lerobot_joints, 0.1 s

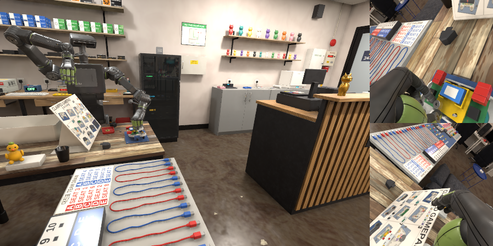R joints 142 24 -114 116 95 -69 88, 423 -44 1107, 0 0 -100, 100 0 0, 96, tips 15 -12 123, 21 106 124, 4 106 125, -13 107 122, -28 104 102. L joints 45 37 -28 67 65 -68 -34, 601 311 805, 0 1 -100, -79 61 1, 5, tips 16 -32 123, 16 -60 124, 6 -44 71, -9 -40 62, -21 -39 56. Torso joints 380. Base. Camera 1747 137 1244, -86 40 -32, 41 91 4
{"right_j1.pos": 142.2, "right_j2.pos": 24.2, "right_j3.pos": -113.8, "right_j4.pos": 115.7, "right_j5.pos": 95.4, "right_j6.pos": -68.6, "right_j7.pos": 87.6, "right_grip.pos": 100, "right_thumb_x.pos": 15.0, "right_thumb_y.pos": -12.0, "right_thumb_z.pos": 123.1, "right_index_x.pos": 21.1, "right_index_y.pos": 105.6, "right_index_z.pos": 124.2, "right_middle_x.pos": 3.9, "right_middle_y.pos": 106.3, "right_middle_z.pos": 125.3, "right_ring_x.pos": -12.5, "right_ring_y.pos": 106.7, "right_ring_z.pos": 121.6, "right_little_x.pos": -28.1, "right_little_y.pos": 104.4, "right_little_z.pos": 102.2, "left_j1.pos": 45.0, "left_j2.pos": 37.1, "left_j3.pos": -28.4, "left_j4.pos": 66.9, "left_j5.pos": 65.3, "left_j6.pos": -68.1, "left_j7.pos": -33.6, "left_grip.pos": 5, "left_thumb_x.pos": 15.6, "left_thumb_y.pos": -32.3, "left_thumb_z.pos": 123.1, "left_index_x.pos": 15.6, "left_index_y.pos": -60.5, "left_index_z.pos": 124.4, "left_middle_x.pos": 6.3, "left_middle_y.pos": -43.6, "left_middle_z.pos": 70.7, "left_ring_x.pos": -9.5, "left_ring_y.pos": -40.3, "left_ring_z.pos": 61.9, "left_little_x.pos": -21.1, "left_little_y.pos": -39.1, "left_little_z.pos": 55.7, "t1.pos": 380.3, "forward.pos": 0.0, "left.pos": 0.0, "turn_left.pos": 0.0}

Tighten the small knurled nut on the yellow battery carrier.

{"right_j1.pos": 142.1, "right_j2.pos": 24.1, "right_j3.pos": -113.8, "right_j4.pos": 115.6, "right_j5.pos": 95.4, "right_j6.pos": -68.6, "right_j7.pos": 87.6, "right_grip.pos": 100, "right_thumb_x.pos": 14.9, "right_thumb_y.pos": -12.0, "right_thumb_z.pos": 123.1, "right_index_x.pos": 21.1, "right_index_y.pos": 105.6, "right_index_z.pos": 124.2, "right_middle_x.pos": 3.9, "right_middle_y.pos": 106.3, "right_middle_z.pos": 125.3, "right_ring_x.pos": -12.6, "right_ring_y.pos": 106.7, "right_ring_z.pos": 121.6, "right_little_x.pos": -28.2, "right_little_y.pos": 104.3, "right_little_z.pos": 102.2, "left_j1.pos": 45.0, "left_j2.pos": 37.1, "left_j3.pos": -28.4, "left_j4.pos": 66.9, "left_j5.pos": 65.3, "left_j6.pos": -68.1, "left_j7.pos": -33.5, "left_grip.pos": 8, "left_thumb_x.pos": 15.5, "left_thumb_y.pos": -30.0, "left_thumb_z.pos": 124.1, "left_index_x.pos": 15.6, "left_index_y.pos": -63.6, "left_index_z.pos": 125.5, "left_middle_x.pos": 6.3, "left_middle_y.pos": -43.7, "left_middle_z.pos": 71.8, "left_ring_x.pos": -9.5, "left_ring_y.pos": -40.3, "left_ring_z.pos": 63.9, "left_little_x.pos": -21.1, "left_little_y.pos": -39.1, "left_little_z.pos": 57.8, "t1.pos": 380.3, "forward.pos": -0.2, "left.pos": -0.1, "turn_left.pos": 0.0}
